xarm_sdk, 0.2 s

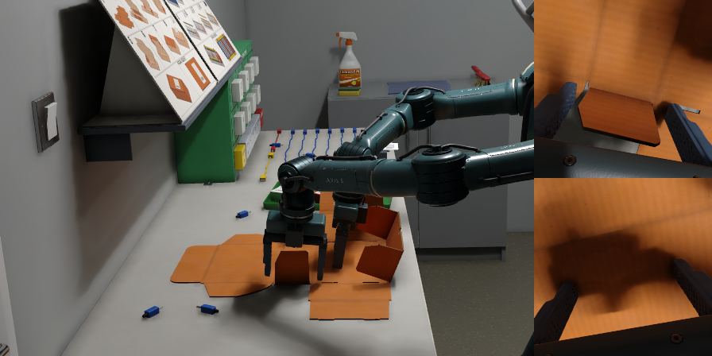R 530 -15 16, 18 0 -98, 0 -100 0, 100. L 613 118 31, 10 -14 -99, -100 -1 -10, 92. Base. Camera 454 1658 667, 12 -95 -28, -99 -11 -6
right.set_servo_cartesian([530.1, -15.3, 16.2, 180.0, -10.4, 0.2])
right.set_gripper_position(774)
left.set_servo_cartesian([613.0, 118.1, 30.9, -174.4, -8.0, -90.3])
left.set_gripper_position(714)
base.move(0.0, 0.0, 0.0)

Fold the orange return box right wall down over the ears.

right.set_servo_cartesian([529.7, -14.8, 3.1, 180.1, -10.0, 0.2])
right.set_gripper_position(775)
left.set_servo_cartesian([604.4, 118.1, 28.9, -174.6, -8.0, -90.3])
base.move(-0.1, 0.0, 0.0)
